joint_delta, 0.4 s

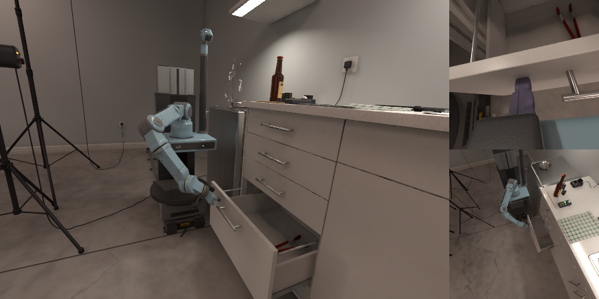R joints 36 94 39 90 9 32 -143, 534 89 214, 0 82 -57, 100 0 0, 0. Torso joints 309. Camera 1413 -293 738, -88 40 -25, 41 91 5

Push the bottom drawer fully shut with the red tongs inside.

R421526545513542396560501
